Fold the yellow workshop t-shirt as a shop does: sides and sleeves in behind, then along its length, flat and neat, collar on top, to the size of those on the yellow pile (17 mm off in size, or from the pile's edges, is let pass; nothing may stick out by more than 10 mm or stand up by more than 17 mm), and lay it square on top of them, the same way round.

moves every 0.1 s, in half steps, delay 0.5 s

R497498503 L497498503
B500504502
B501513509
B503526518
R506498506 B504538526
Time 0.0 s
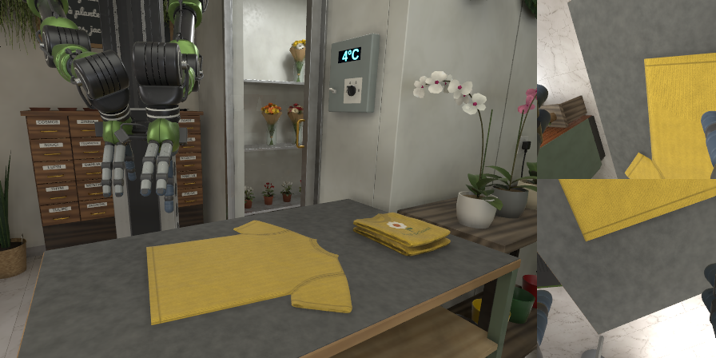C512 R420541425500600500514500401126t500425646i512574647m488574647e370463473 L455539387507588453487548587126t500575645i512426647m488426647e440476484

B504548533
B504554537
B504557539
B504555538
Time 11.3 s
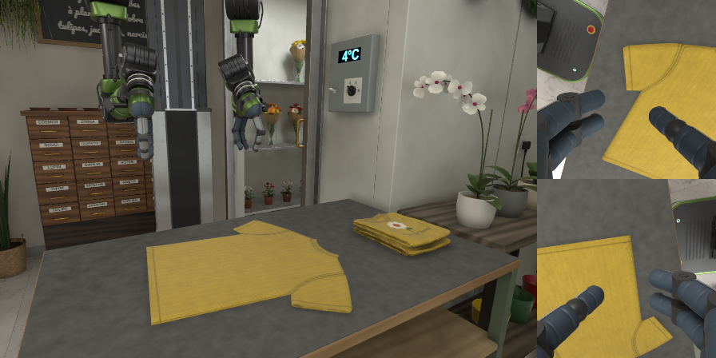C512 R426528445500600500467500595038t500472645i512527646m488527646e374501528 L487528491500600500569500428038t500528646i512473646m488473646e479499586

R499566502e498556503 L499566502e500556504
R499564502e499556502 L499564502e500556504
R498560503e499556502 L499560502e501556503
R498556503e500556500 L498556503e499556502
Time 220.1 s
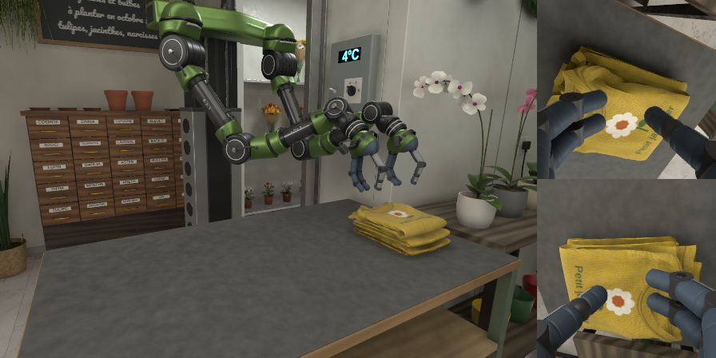C512 R575553467519596481450526583032t500475645i512524646m488524646e478534522 L607553486509596475571476433031t500524645i512476646m488475646e540539575

R538540438489500494500i500500499 L530540432492506488500
R527536455489500494500 L523538449493506489500
R518532468 L516534464
R511524480 L509526479497504495500
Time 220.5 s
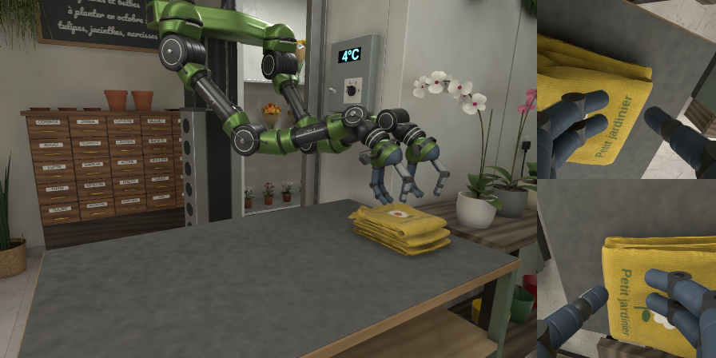C512 R586557451521595476451531581031t500475645i512524647m488524647e486525515 L616557467513595472567471432031t500524645i512477646m488477646e546531565

R506518489497500497500 L505518488
R501520496 L501520496
R498524499 L498522499498500499500
R497526500 L497528500
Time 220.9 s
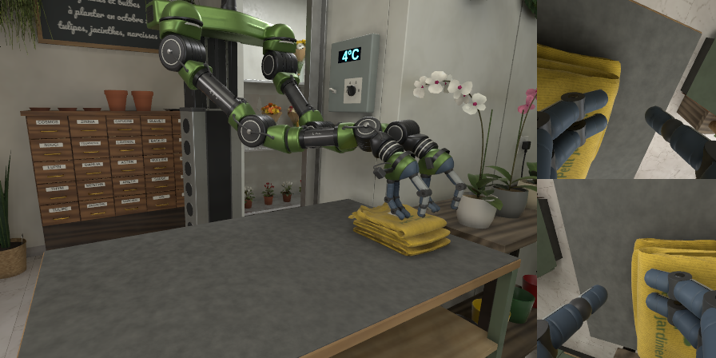C512 R593564441523593471452537580032t500475646i512524646m488524647e492518509 L621564456517593468563465431032t500525645i512476647m488476647e550524558

R497526500 L497526500
R497524500 L497524500
R496520502 L499518502
R496512502 L499512502
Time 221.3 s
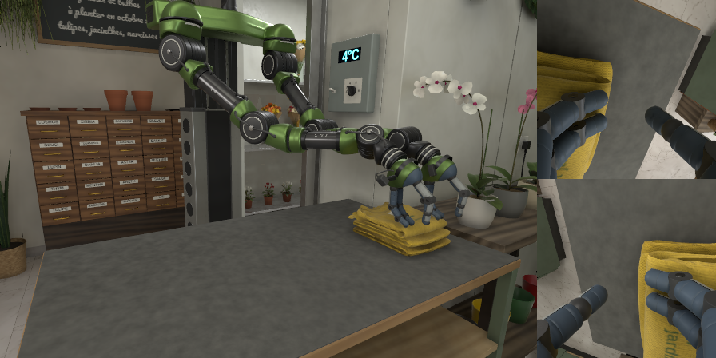C512 R594567439524592470452538579032t500475646i512524646m488524647e494515508 L622568454518593467561463430032t500525645i512476647m488476647e551522556

R496508502
R497504500i500501501m500501500 Lm500499500
R501504498 L502504501i500499500
R505502497 L504504501
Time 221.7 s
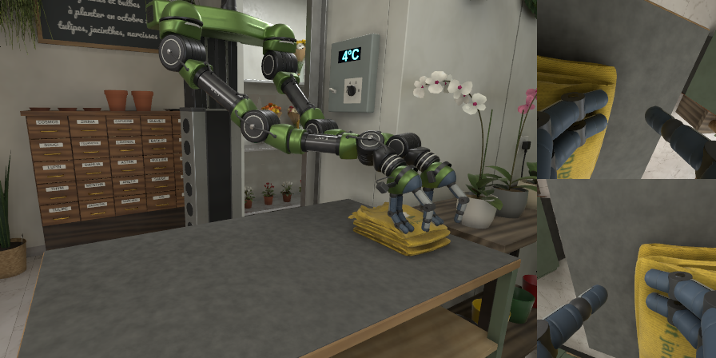C512 R594572439524592470452539579032t500475646i512524646m488524647e495514508 L622572454519592467561463431032t500525645i512476647m488476647e551522556

R507502495i500502501m500502500 L507502504i500498500m500498500
R509502495i500503501 L509502505
R509500495m500502500 L509502505
R509500495i500503501 L507502504i500498501
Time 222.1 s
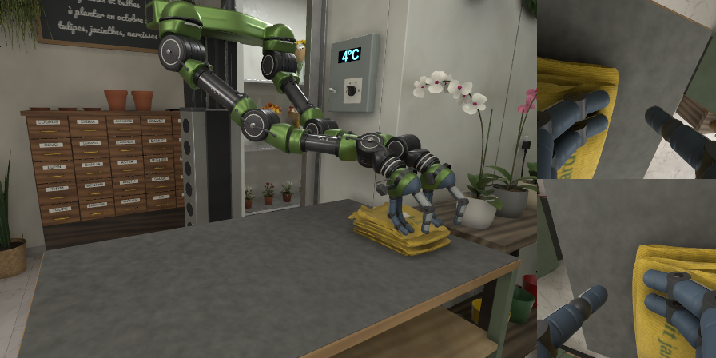C512 R594573439525592470452539579031t500475646i512523646m488523646e495513507 L622573454519592467562463431031t500525645i512477646m488477647e551522555

R505500497 L506500505
Ri500502501 L505500504i500498501m500498500
Rm500501501 Li500498501
hold
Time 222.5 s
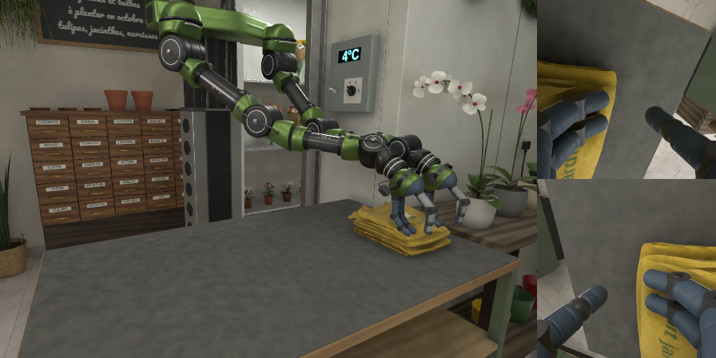C512 R596573438524592470452539579031t500475646i512523646m488523646e497510506 L623573454519592467561463431031t500525645i512477646m488477646e552521555

Lm500498501
hold
Lm500499501
Rm500499500
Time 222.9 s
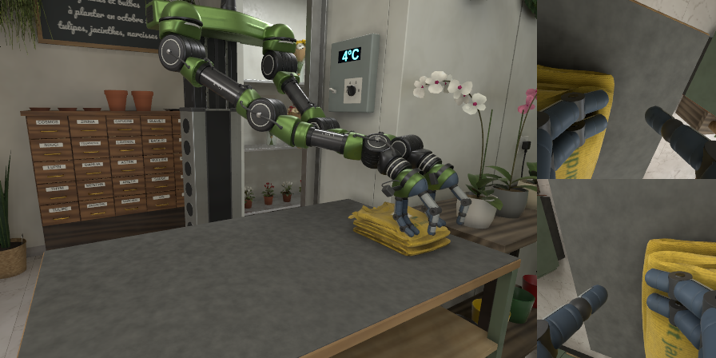C512 R597573438524592470452538579033t500475646i512524647m488525646e500505505 L624573454519592467561463431032t500525645i512476646m488476646e552521555

hold
R497500503498500499500i500501500
Ri500501500
Ri500500501
Ri500500501m500499500
Ri500501500
Ri500501500
hold
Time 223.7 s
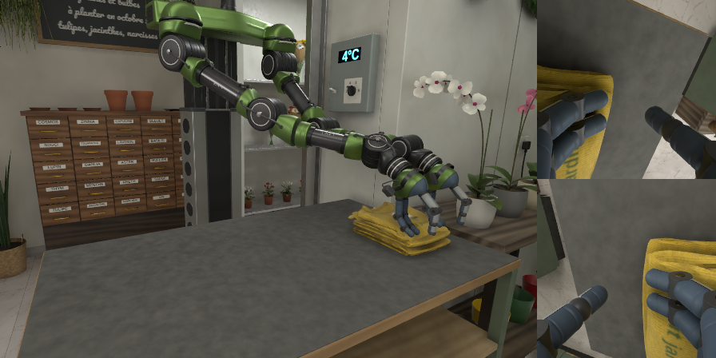C512 R598573438525592470452539579032t500475646i512524647m488524647e500505505 L624573454519592467562463431032t500525645i512476647m488476647e552521555

Ri500501500
Lm500500501
hold
Li500499500
Lm500499500
hold
hold
Lm500499500
hold
hold
Lm500499500
hold
Li500499501
Ri500502500
hold
Rm500501500 Lm500498500
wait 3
Ri500501501 Li500499500
hold
hold
R496498502498500499500 L500502503
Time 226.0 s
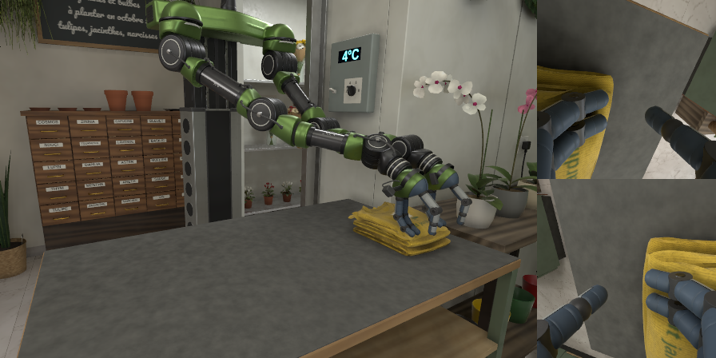C512 R598573438525592470452539579032t500475646i512524647m488524646e500505505 L624573454519592467561463431032t500525645i512476647m488476646e552521555

R497498503495500496500 L502502504
R500498503489500494500 L506502505500498500500m500499501
R505500504486500491500m500500501 L509502505
R506500505483500489500 L512502505501496498500
R508500506483500489500m500499500 L512504505i500498500
R505500507485500490500 L511502506
R505498507489500491500 L509502505498498499500
hold
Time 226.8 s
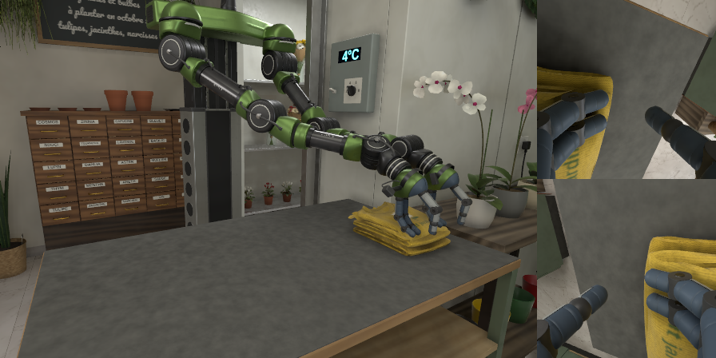C512 R598573437526591467453542577032t500475646i512524647m488524647e500506506 L625573454519592467562463431032t500525645i512476647m488476646e552521555

R499500504m500501500
hold
R496500502498500499500 Li500500501
Rm500502500
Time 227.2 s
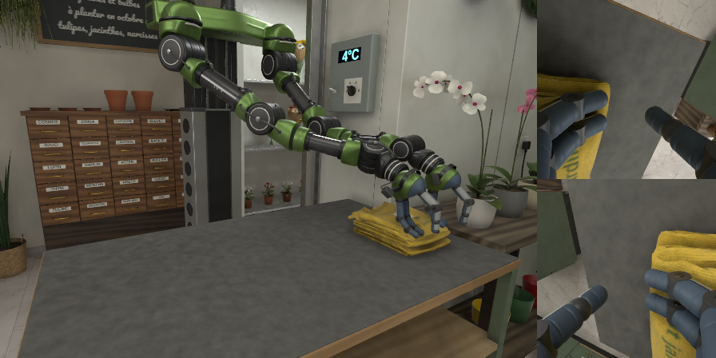C512 R600573438531586460455550574031t500475646i512524647m488523647e499508508 L626573455519593467563463432032t500525645i512476646m488476647e553519555

Ri500502500
hold
Rm500502501
hold
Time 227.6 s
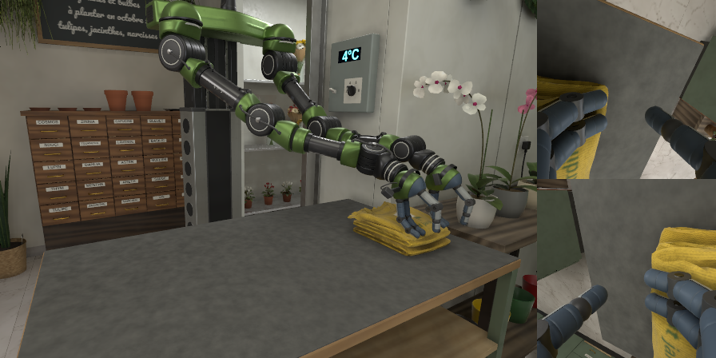C512 R600573438533585458456553573031t500475646i512524647m488523646e499509508 L627573455520592467563462432032t500525645i512475646m488476647e554519555

R496500502498500499500
R497500503497500497500i500502501 L502500501
R500502503494500495500 L504502501500500497500i500500499
R502502501491500492500 L508502499498498496500
R503502503488500493500 L508502499495498496500
R503500503491498492500 L507500498495498496500m500498500
R502500504492498494500 L506500499
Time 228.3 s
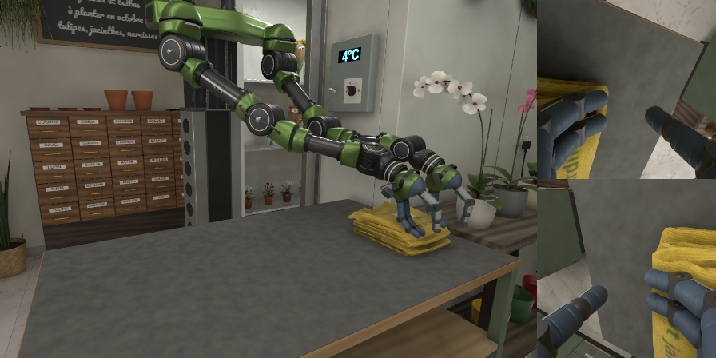C512 R601573438533585458456553572032t500475646i512524646m488524647e499509508 L627573455520592467563462432032t500525645i512476647m488476647e554519555

hold
R497502503497500497500m500501500
hold
hold
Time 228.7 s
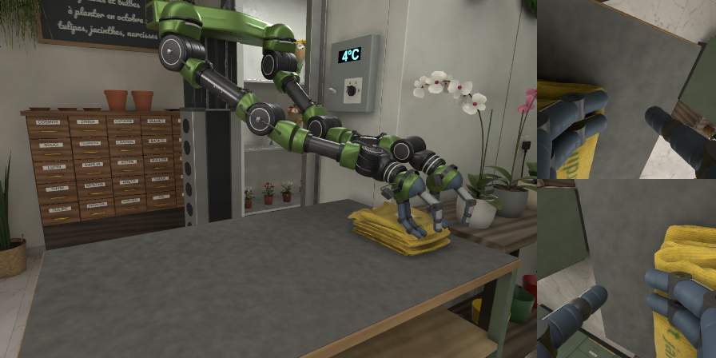C512 R601573437535582455457557570032t500475646i512524647m488524647e499508508 L628573455521592466563461433032t500525645i512476646m488476647e554519554

hold
Lm500499500
Lm500500501
hold
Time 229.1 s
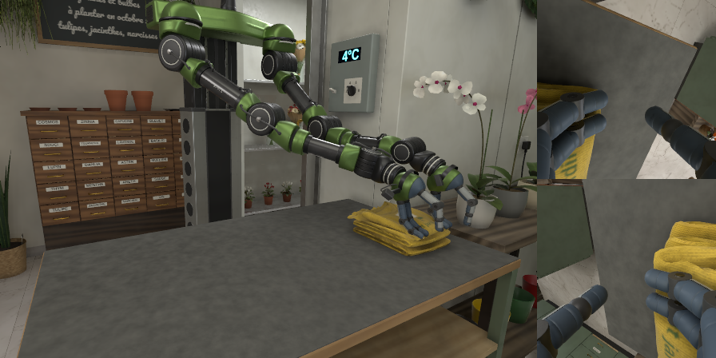C512 R602572438537580453458560568032t500475646i512524647m488524647e500508509 L629573454522591465563459434032t500525645i512476646m488475646e554519554

hold
hold
Lm500499500
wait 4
R492502501500500500500 L496500499m500499499
R488502498502502501500m500501501 L493500496500502500500
R484502495505502504500 L488500495502502501500
R481502492506502505500 L485498493
R479502491506502505500 L484498495502502501500m500499501
R481500492506502505500m500502500 L484498495502502501500
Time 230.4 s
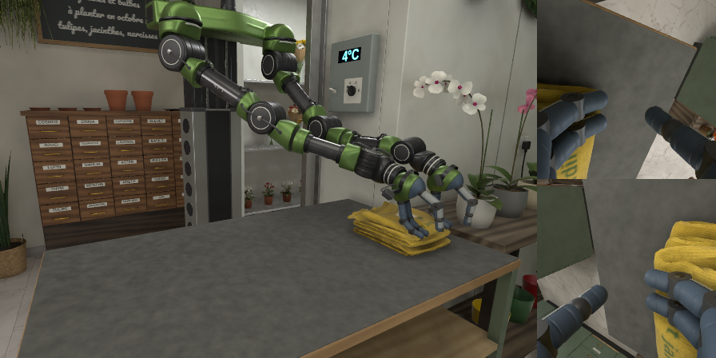C512 R602572438537580453458560568032t500475646i512524647m488524646e500507509 L629573454522591465563459434032t500525645i512476646m488476647e554519554

R483500496506500505500 L486498499
R483500502506500505500 L489496504
R484500507509500508500 L490496510502500501500
R483500512511500509500 L489496514503500503500m500498501
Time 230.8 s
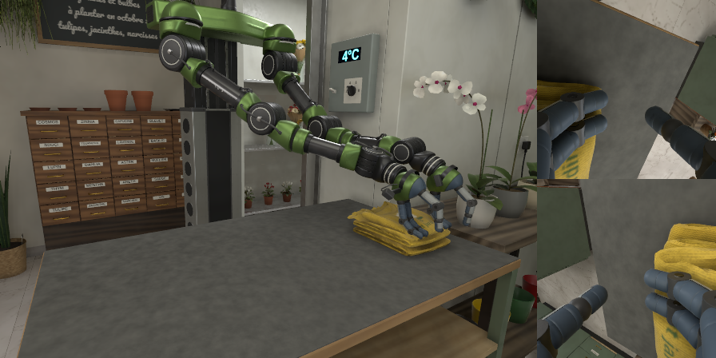C512 R601573437535582455457557570031t500475646i512523647m488523647e499509508 L628574454521591465563460433032t500525645i512476646m488476646e554519554

R483498514515500510500m500503500 L487498515
R483498517515500510500 L486498517503500503500
R486498514514500509500i500503500 L489498514503500503500
R490498512512500507500 L491496511
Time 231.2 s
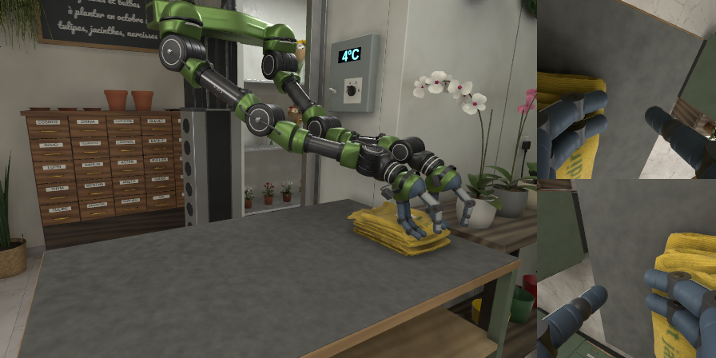C512 R600573436533584457456554572031t500475646i512524647m488523647e499509507 L626574453520592466562461432031t500525645i512476646m488477646e553519554

Rm500502501
R495496506
hold
Ri500501500m500501500
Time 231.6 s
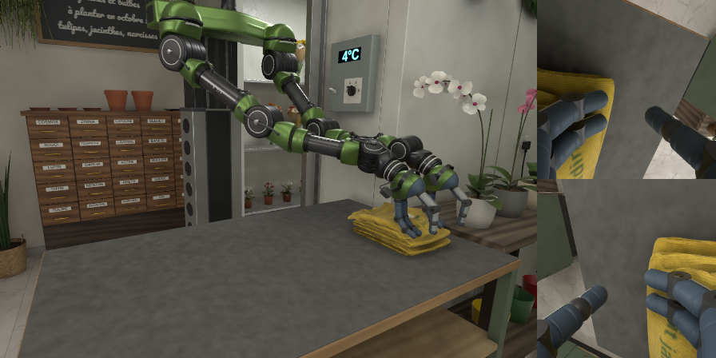C512 R598573438528589463454546576032t500475646i512524647m488524646e498510507 L624574455519592467563463432032t500525645i512476646m488476647e552521556

hold
Rm500501500
Ri500500501m500501500
Ri500500501m500500501 Lm500499500
